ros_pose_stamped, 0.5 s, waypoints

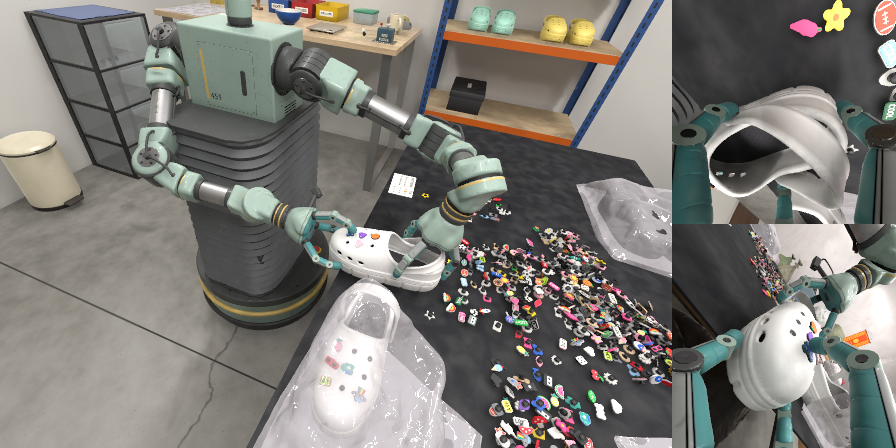R 293 430 53, -4 99 -14, 86 11 50, 89, tips 0 -58 146, 35 20 147, -51 30 147. L 287 594 56, 2 -26 -97, -5 97 -26, 117, tips 0 70 147, 56 -31 147, -57 -32 147. Camera 847 579 583, -73 -24 -64, -36 93 7
right_pose: {position: {x: 0.2930, y: 0.4296, z: 0.0530}, orientation: {x: -0.363, y: -0.661, z: -0.561, w: 0.340}}
right_gripper: {position: 0.0893}
right_thumb: {thumb_x: 0.0000, thumb_y: -0.0584, thumb_z: 0.1463}
right_index: {index_x: 0.0346, index_y: 0.0201, index_z: 0.1471}
right_middle: {middle_x: -0.0513, middle_y: 0.0303, middle_z: 0.1468}
left_pose: {position: {x: 0.2872, y: 0.5943, z: 0.0556}, orientation: {x: -0.027, y: 0.991, z: -0.129, w: 0.004}}
left_gripper: {position: 0.1168}
left_thumb: {thumb_x: 0.0000, thumb_y: 0.0698, thumb_z: 0.1471}
left_index: {index_x: 0.0556, index_y: -0.0314, index_z: 0.1468}
left_middle: {middle_x: -0.0570, middle_y: -0.0321, middle_z: 0.1469}

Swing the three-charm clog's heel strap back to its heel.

right_pose: {position: {x: 0.2931, y: 0.4296, z: 0.0530}, orientation: {x: -0.363, y: -0.662, z: -0.561, w: 0.340}}
right_gripper: {position: 0.0743}
right_thumb: {thumb_x: 0.0000, thumb_y: -0.0491, thumb_z: 0.1469}
right_index: {index_x: 0.0317, index_y: 0.0182, index_z: 0.1469}
right_middle: {middle_x: -0.0465, middle_y: 0.0242, middle_z: 0.1467}
left_pose: {position: {x: 0.2869, y: 0.5938, z: 0.0556}, orientation: {x: -0.023, y: 0.991, z: -0.130, w: 0.003}}
left_gripper: {position: 0.1297}
left_thumb: {thumb_x: 0.0000, thumb_y: 0.0773, thumb_z: 0.1468}
left_index: {index_x: 0.0649, index_y: -0.0368, index_z: 0.1468}
left_middle: {middle_x: -0.0661, middle_y: -0.0373, middle_z: 0.1467}
